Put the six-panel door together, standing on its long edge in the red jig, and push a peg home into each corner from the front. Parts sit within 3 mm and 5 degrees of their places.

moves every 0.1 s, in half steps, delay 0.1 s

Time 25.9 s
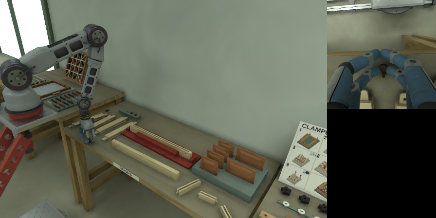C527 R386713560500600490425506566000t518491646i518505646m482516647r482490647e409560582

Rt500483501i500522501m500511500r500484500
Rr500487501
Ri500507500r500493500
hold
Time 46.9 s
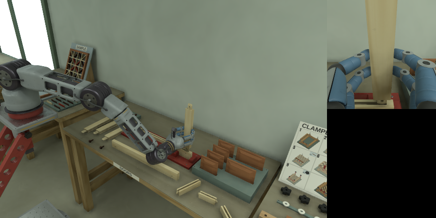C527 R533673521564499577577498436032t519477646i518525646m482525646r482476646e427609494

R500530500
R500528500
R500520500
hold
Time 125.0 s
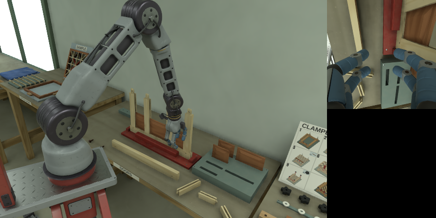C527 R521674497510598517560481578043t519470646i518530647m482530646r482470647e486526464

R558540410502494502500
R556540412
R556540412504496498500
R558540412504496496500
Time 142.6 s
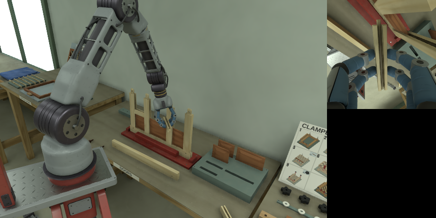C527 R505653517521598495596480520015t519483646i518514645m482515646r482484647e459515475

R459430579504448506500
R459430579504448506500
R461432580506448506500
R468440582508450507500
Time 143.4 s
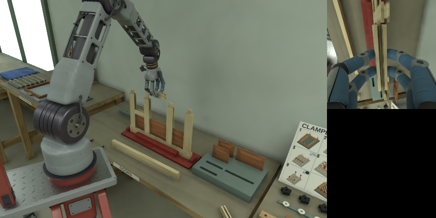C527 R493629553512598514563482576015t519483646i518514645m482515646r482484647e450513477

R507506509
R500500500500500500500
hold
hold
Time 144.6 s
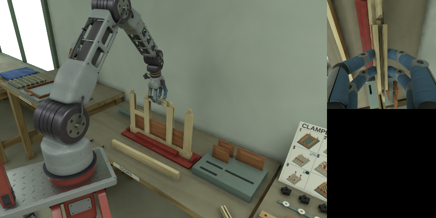C527 R495642555511598514564482575015t519484646i518515646m482516646r482484646e454519483

R500516500
hold
hold
R500500500
R500504500
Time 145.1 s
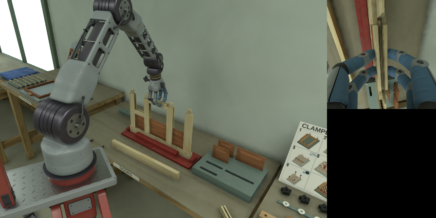C527 R495645555511598514564482575015t519484646i518515646m482516646r482484646e455520484

R500520500
R500538500502500498500
R500550500504500496500
R498552498506500496500
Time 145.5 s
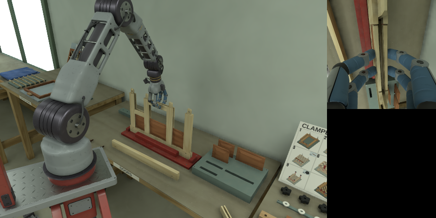C527 R495650555511598515564481575015t519484646i518515646m482516646r482484646e456523486

R498552498506500496500
R498550498504500496500
R498552500502500496500
R500550500
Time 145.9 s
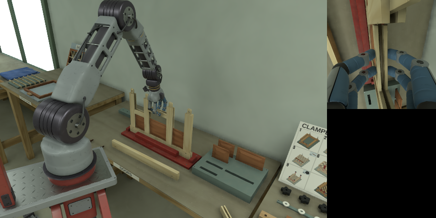C527 R495660555514597518563477574015t519484646i518515646m482516646r482484646e457526489

R500544500
R500536500
R500530500
R500524500
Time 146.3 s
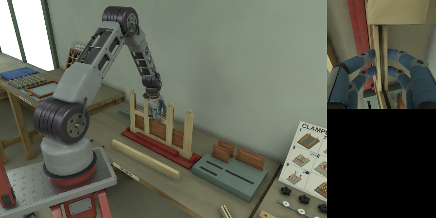C527 R494670555515597519563476574015t519484646i518515646m482516646r482484646e459533494

R500514500
hold
hold
Rt500505498i500493498m500492498r500509497
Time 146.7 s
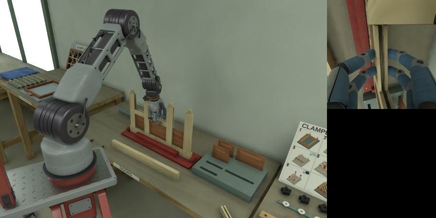C527 R495672555515597519563476574017t519483646i518516646m482517647r482483647e460534495

Rt500499500i500499500m500499500r500501500
Ri500501500m500501500r500499500
hold
R500500500t500499500i500501500r500499500
Rm500501500r500499500
Rt500495500i500505500m500505500r500495500
Rt500491501i500509500m500510500r500490500
Rt500489501i500511500m500511500r500489500
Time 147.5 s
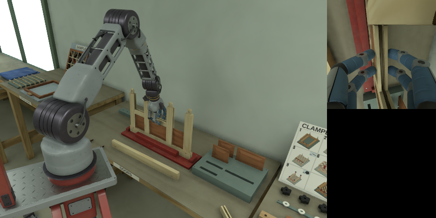C527 R494672555515597519563476574022t519481646i518518647m482519647r482481647e460534495

Rt500493500
Ri500505500
Rt500499500
R500486500
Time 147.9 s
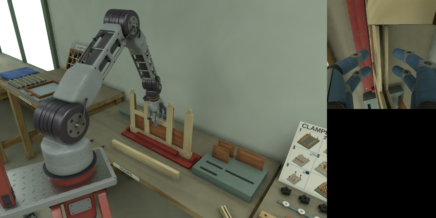C527 R495672555515597519563476574042t519471646i518529647m482529647r482471647e460534495

R500462500
R487448483
R463452455
R451466428
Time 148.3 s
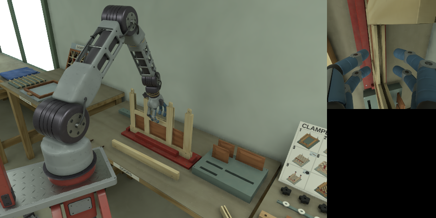C527 R494666553515597519563476574044t519470647i518530647m482530647r482470647e458529492

R456482411500502500500
R482500405500506500500
R518514405500510500500
R548524407502512502500
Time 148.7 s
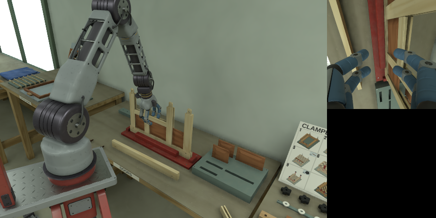C527 R486662534516597519565475572044t519470647i518530647m482530647r482470647e455518481

R560526410502514502500
R566526414502514500500
R566526416502516500500
R568526414502518502500
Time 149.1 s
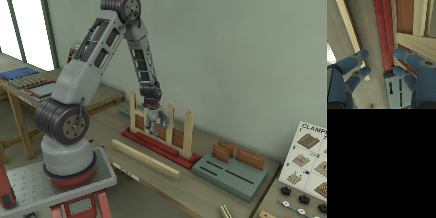C527 R499667515517597519572475565044t519470647i518530647m482530647r482470647e467519475

R568526414502518502500
R570524417502516502500
R570524417502518502500
R568524414502518502500
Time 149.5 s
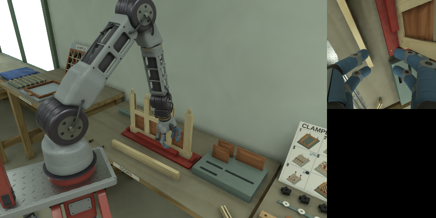C527 R512673497518597519580475554044t519470647i518530647m482530647r482470647e481523466

R568524414502518502500
R568524416502518500500
R568526416502518500500
R568524414502518500500
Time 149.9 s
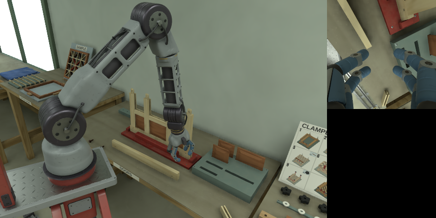C527 R525678481519597518586475544044t519470647i518530647m482530647r482470647e490527457

R568526414500516498500
R566526416498514498500
R566526416498514498500
R568524414498514498500
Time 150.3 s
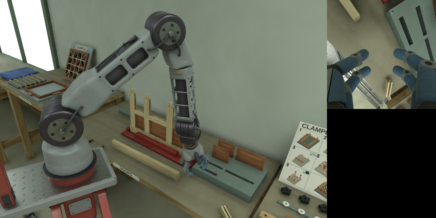C527 R540685460521596516591474533044t519470647i518530647m482530647r482470647e503534441

R568524416496512496500
R568524416494512496500
R568524416494510496500
R568526416494510494500
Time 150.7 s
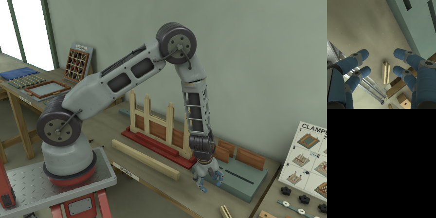C527 R554690442525596512593473525044t519470647i518530647m482530647r482470647e510541429

R566528416494508494500
R555534434494506496500
R533544462
R513540489498502500500
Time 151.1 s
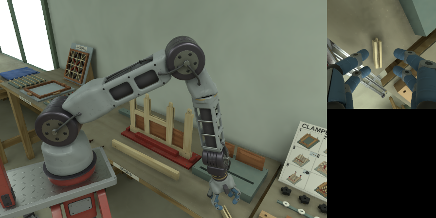C527 R566697426528596507593471521044t519470647i518530647m482530647r482470647e516550421

R506520496
hold
hold
hold
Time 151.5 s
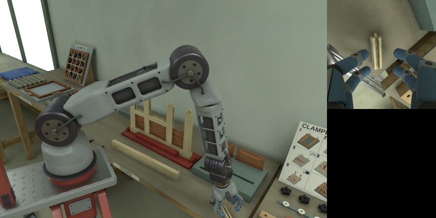C527 R567701426528596507593471521044t519470647i518530647m482530647r482470647e517552421

hold
R500516502t500502500i500498500m500498500r500502500
R500532502t500505500i500495500m500495500r500505500
R500542500t500505500m500495500r500505500
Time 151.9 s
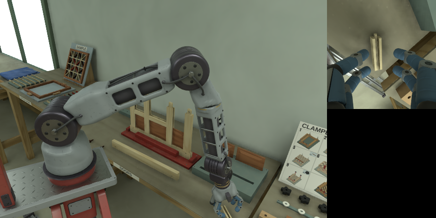C527 R566704426528596507594471521042t519471647i518529647m482529647r482471647e517553421

R500540498t500505500i500495500m500495500r500505500
R500532500t500505500i500495500m500495500r500505500
R500522500t500505500i500495500m500495500r500505500
Rt500505500i500495500m500495500r500505500
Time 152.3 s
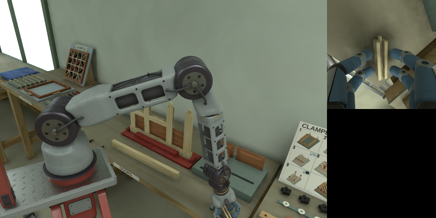C527 R567712426528596507593471521027t519479647i518522647m482522647r482478647e520561421

R500504500t500505500i500495500m500495500r500505500
R500500500t500505500i500495500m500495500r500505500
Rt500505500i500495500m500495500r500505500
Rt500501499i500498499m500498499r500502499
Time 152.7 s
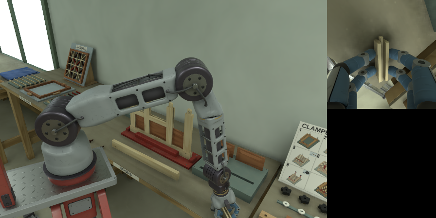C527 R567712426528596507593471521019t519483647i518518647m482518647r482482647e521562421

Rt500505498i500492497m500492497r500508497
Rt500509496i500486494m500486494r500514494
Rt500512495i500483493m500483493r500517493
R500494500i500485494m500485494
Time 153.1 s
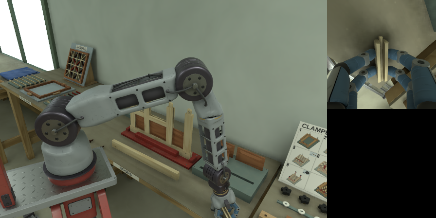C527 R567712426528596507593471521016t519484646i518516646m482516646r482484646e521562421

R500466502
R498436506500498498500
R491414519500496498500
R479412539498494500500
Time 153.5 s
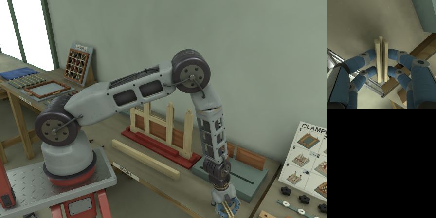C527 R566703427529595507593470521015t519484646i518516646m482515646r482484646e518556422

R468420560496490502500
R461434576496486502500
R456442581496484502500
R456444583496484502500
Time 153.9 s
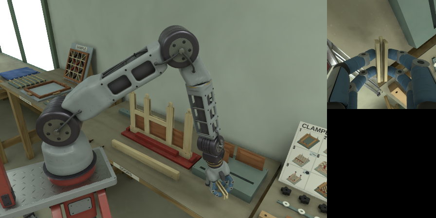C527 R559685442528596507591471531015t519484646i518516646m482515646r482484646e507537433

R456444583496484500500
R456444581496484500500
R454444581494484500500
R454444583494482502500
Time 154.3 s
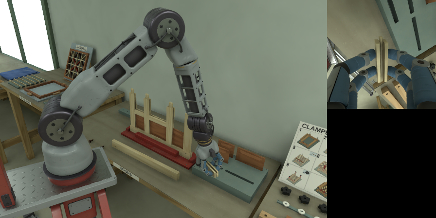C527 R550673459527596506586473542015t519484646i518516646m482515646r482484646e496526444

R456444583496482502500
R456444581496482502500
R456444581496484502500
R456444581496484502500
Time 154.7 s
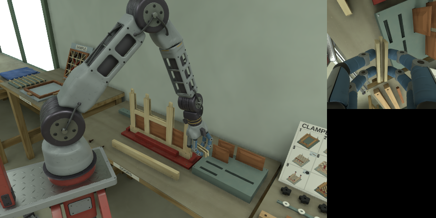C527 R542662475526596506581475553015t519484646i518516646m482515646r482484646e486520450

R458442581498484504500
R458442581498484504500
R458442581500484504500
R458442583500484504500
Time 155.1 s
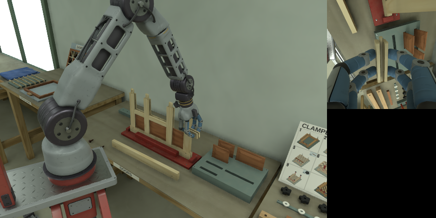C527 R532648494523597507574478564015t519484646i518516646m482515646r482484646e472512457

R460442582500486506500
R460442582501486508500
R460442582503486508500
R460444582503486508500
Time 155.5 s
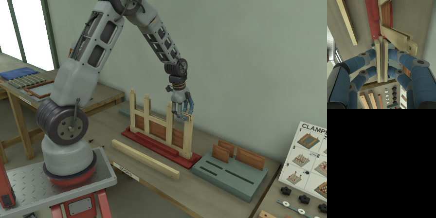C527 R523636512518598510568480571015t519484646i518516646m482515646r482484646e463508459

R470452582503486510500
R484466581503488510500
R507490569
R523508548502498502500
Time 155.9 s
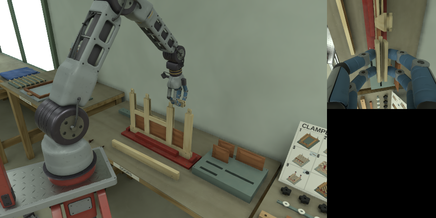C527 R520628528511599513563483576015t519484646i518516646m482515646r482484646e462510465

R520512523
R507506509
hold
hold
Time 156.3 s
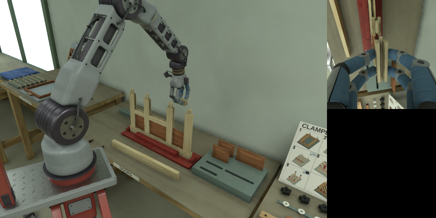C527 R522630532511599513563483576015t519484646i518516646m482515646r482484646e464513467

R500516500500498500500
R500532500t500512495i500486495m500487495r500517493
R500542500
R500540500
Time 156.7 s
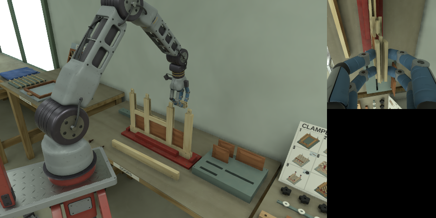C527 R522635532511599513562483576015t519485646i518516646m482515646r482484646e466515469

R500536500
R500532500
R500528500
R500526500
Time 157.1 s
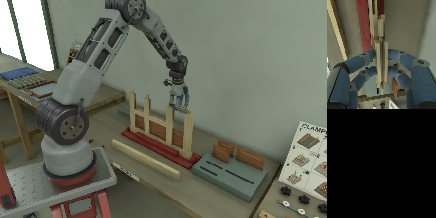C527 R522643532511599513562483576015t519485646i518516646m482515646r482484646e468518472

R500516500
R500506500
hold
hold
R500520500
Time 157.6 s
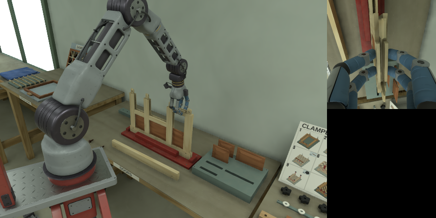C527 R522645532511599513562483576015t519485646i518516646m482515646r482484646e469519472

R500540500
R500552500502500498500
R498550498504500496500
R498552498504500496500
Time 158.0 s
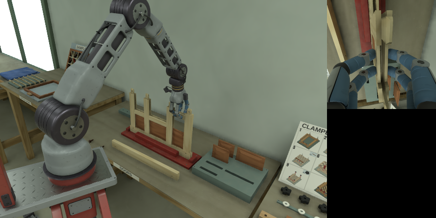C527 R522653532512598514562482576015t519485646i518516646m482515646r482484646e472523475

R500552500504500496500
R500552500
R500550500502500498500
R500544500
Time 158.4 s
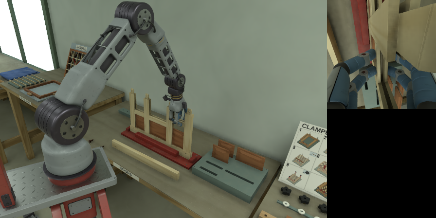C527 R522663532513598516562479576015t519485646i518516646m482515646r482484646e474527478

R500536500
R500530500
R500524500
R500514500
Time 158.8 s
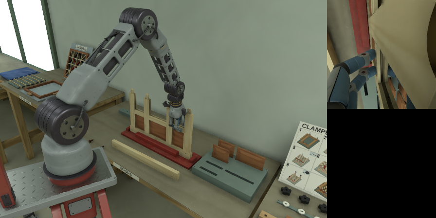C527 R522671532514598517562478576015t519485646i518516646m482515646r482484646e477533482

hold
hold
Rt500509497i500490497m500490497r500513495
Rt500503499i500496499m500496499r500505498
Rt500499500i500501500m500501500r500499500
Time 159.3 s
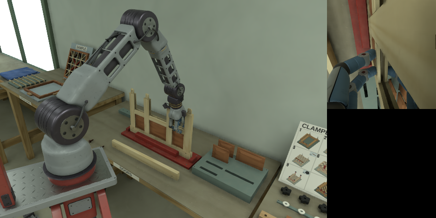C527 R522672532514598517562478576016t519485646i518516646m482516646r482484646e477533482

hold
Rt500499500r500499500
Rt500499500i500501500m500501500r500499500
Rt500497500i500503500m500503500r500497500
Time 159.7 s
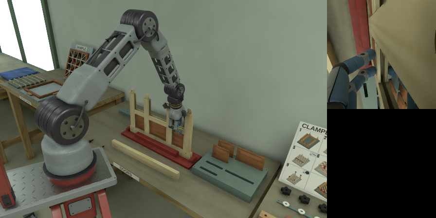C527 R522672532514598517562478576019t519483646i518518646m482518646r482482646e477533482

Rt500492500i500507500m500507500r500493500
Rt500490500i500510500m500510500r500490500
Rt500490500i500510500m500510500r500490500
hold
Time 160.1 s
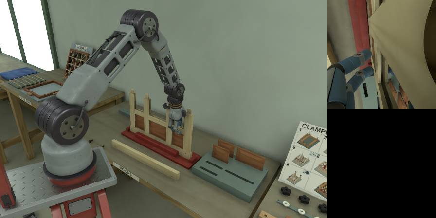C527 R522673532514598517562478576039t519472646i518527646m482527646r482473647e477533482

hold
R500496500
R500476500
R496454496
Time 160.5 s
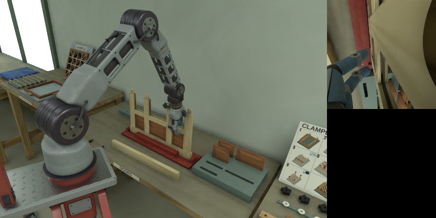C527 R522672532514598517562478576045t519469646i518530646m482530646r482470647e477533482

R481442479
R467442460
R450460436
R443480422
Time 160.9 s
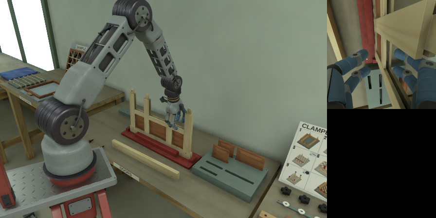C527 R516660524514597517561478576045t519469646i518531646m482530646r482470647e470521474

R456488411498502502500
R484488407496504504500
R532490418492506505500
R569492434489508507500
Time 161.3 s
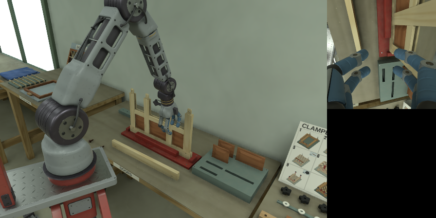C527 R512657505513598514564481575045t519469646i518531646m482530646r482470647e469514464

R595496454489506507500
R604500471491504507500
R609506491491502507500
R608510505494500506500
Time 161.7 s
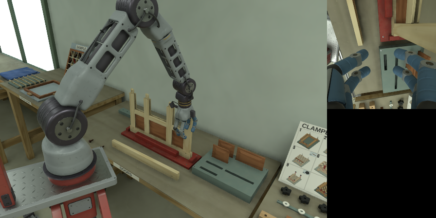C527 R530657498508599509567488573045t519469646i518531646m482530646r482470647e478518461

R605516519494498504500
R604518527494498504500
R604518531496496504500
R604518531496496504500
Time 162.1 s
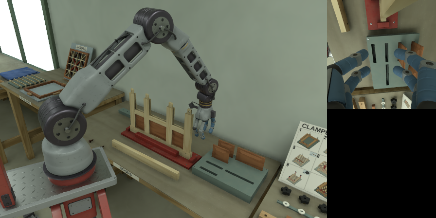C527 R556660503503600504566495575045t519469646i518531646m482530646r482470647e494535464

R600520531496496504500
R594528530496496504500
R573548521
R545568513498498500500
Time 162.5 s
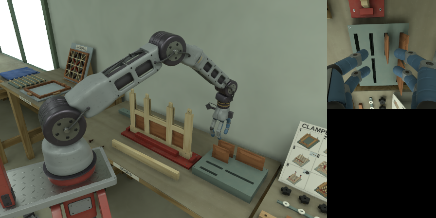C527 R574667508499600501564500577045t519469646i518531646m482530646r482470647e505555468

R520570505
R506558502
R500532500
R500512502
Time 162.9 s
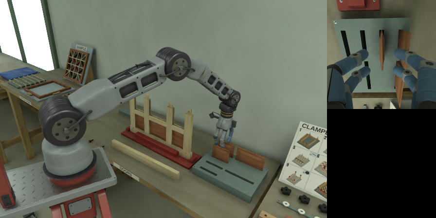C527 R577679509500600500564500577045t519469646i518531646m482530646r482470647e508565469

hold
hold
R500518500t500501500i500499500m500499500r500502500
R500538500t500504500i500496500m500496500r500505500
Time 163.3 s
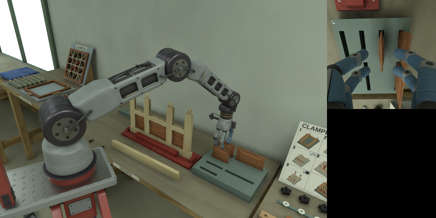C527 R577680509500600500564500577045t519470646i518531646m482530646r482470647e508566470

R500550500
R500548500t500504500i500496500m500496500r500505500
R500546500t500504500i500496500m500496500r500505500
R500538500t500504500i500496500m500496500r500505500
